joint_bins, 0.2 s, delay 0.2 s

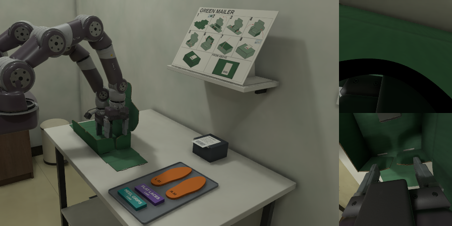R joints -12 53 10 94 1 26 -78, 460 -104 89, -5 0 -100, 100 -4 -5, 77. L joints -20 53 39 61 -1 26 21, 472 42 15, 1 0 -100, 1 -100 0, 93. Torso joints 764. Base. Camera -124 -1204 632, 59 73 -33, 79 -61 5

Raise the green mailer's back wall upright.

128 127 129 130 126 122 130 187 128 128 128 128 128 128 128 255 128 128 128 128
